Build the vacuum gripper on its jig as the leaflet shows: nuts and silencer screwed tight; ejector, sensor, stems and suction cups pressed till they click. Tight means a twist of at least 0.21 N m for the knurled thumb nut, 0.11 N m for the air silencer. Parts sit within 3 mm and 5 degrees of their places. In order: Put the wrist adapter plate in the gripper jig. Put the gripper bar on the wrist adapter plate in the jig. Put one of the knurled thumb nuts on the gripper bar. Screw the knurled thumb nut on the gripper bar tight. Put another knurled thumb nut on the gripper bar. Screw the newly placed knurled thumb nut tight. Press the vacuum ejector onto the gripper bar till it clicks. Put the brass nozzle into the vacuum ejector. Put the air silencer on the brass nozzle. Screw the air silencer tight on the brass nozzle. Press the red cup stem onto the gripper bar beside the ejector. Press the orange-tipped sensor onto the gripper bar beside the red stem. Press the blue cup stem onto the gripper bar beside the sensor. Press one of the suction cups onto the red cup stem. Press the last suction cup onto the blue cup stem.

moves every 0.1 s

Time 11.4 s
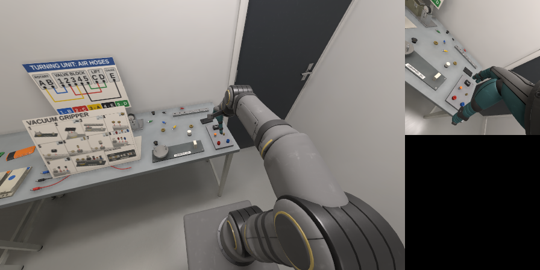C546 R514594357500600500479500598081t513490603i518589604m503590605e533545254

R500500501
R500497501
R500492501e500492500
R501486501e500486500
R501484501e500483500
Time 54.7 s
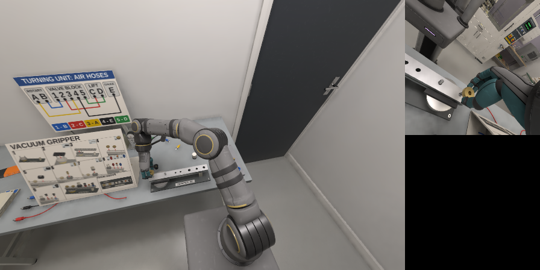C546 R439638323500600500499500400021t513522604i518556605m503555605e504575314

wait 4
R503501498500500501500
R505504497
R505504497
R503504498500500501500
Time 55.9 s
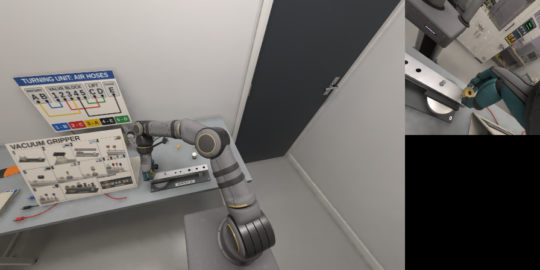C546 R440640322499600500499500400021t513522604i518556605m503555605e505574315

R501502500
R501502500
hold
hold
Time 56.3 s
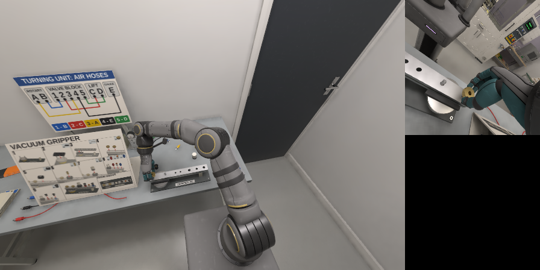C546 R440641322499600500499500400021t513522604i518555605m503555605e505575315

hold
R501501500
R500503500
R500505500
R501505500
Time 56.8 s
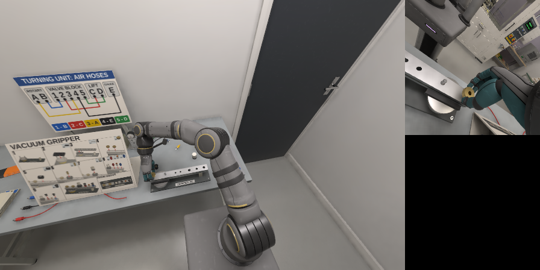C546 R439642322499600500499500400021t513522605i518555605m503555605e505575315

hold
hold
R501500500
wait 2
R501500500500508500500
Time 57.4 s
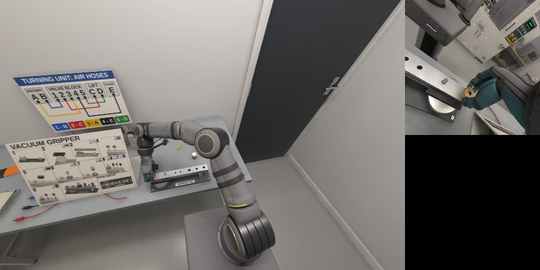C546 R439642322499600500499500400021t513522605i518555605m503555605e505575315

R501500500500518500500
R501500499500535500500
R500500499500549500500
R500500499500560500500
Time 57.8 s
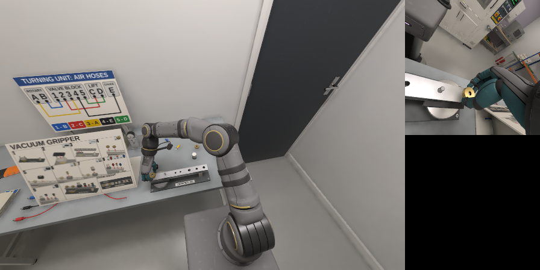C546 R439642322499600501461501408021t513521605i518555605m503554605e511570314

R500500499500565501500
R500500499500566501500t501515496i499494499m501496499
R500500499500566501500
R500500499500566500500
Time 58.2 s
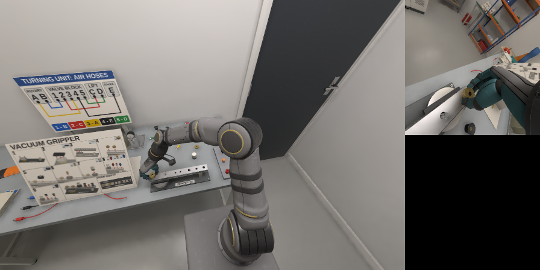C546 R439642322500600501409501458021t511521605i517555605m504555605e520558304

R500500500500565500500
R500500500500558500500
R500500500500550501500t504515496
R500500500500543501500
